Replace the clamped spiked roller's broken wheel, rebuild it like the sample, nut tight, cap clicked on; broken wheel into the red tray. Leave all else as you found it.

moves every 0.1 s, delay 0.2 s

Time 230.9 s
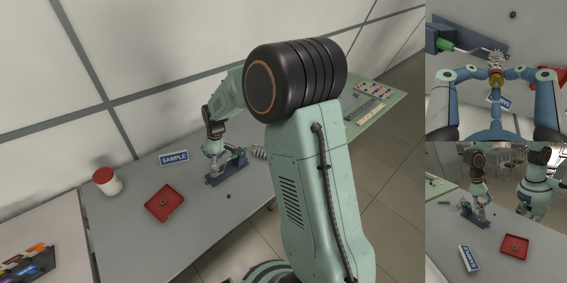C547 R503650364500600500416500445030t500477632i520511632m480511633e528529305

R500500500499442500500
R500500500500446501500t500505500i496498500m504498500
R500500500500465501500t500504500i500500501m504497500
R500500500500488500500t500500499i498498498m502499498
R500500500t500502498i494496496m506497496
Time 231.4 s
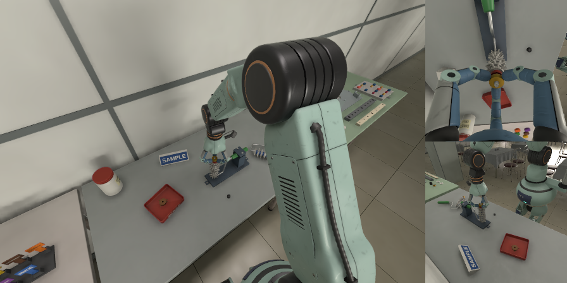C547 R503650364500600500503500400022t500481633i517510633m483510633e528529305

Rt500503497i492495495m507496495
Ri493496496
hold
R500499501500504500500
R500499501500524500500
R500500500500546500500i494496496m507497496
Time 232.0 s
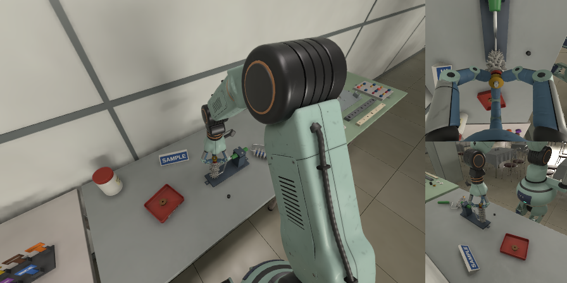C547 R503650364500600500508500400020t500482632i516509632m484509632e528529305

R500500500501557500500t500504497i493496495m508496495
R500499501500559499500t500505497i492495495m508495494
R500499500500558499500i491495494m508495494
R500499500500559500500
R500499500500558500500m508495495
